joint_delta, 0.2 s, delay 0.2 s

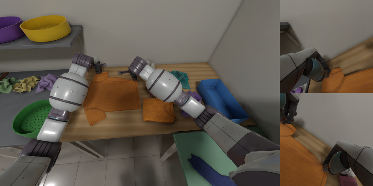R joints 60 26 -40 102 10 -83 49, 797 -123 45, 11 -2 -99, 98 -15 11, 0, tips 21 50 154, 29 66 155, 4 59 154. L joints 62 18 -30 90 12 -72 27, 891 123 80, 19 1 -98, -98 4 -19, 0, tips 20 -54 153, 32 -65 155, 5 -57 151. Torso joints 464. Base. Head -14 51. Camera 198 -19 617, 61 -15 -78, -24 -97 0

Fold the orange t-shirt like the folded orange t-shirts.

R479511495534462519516501t505538483i500475488m503489494 L457532510591499504507500t505467484i496524488m502505497 B500500500
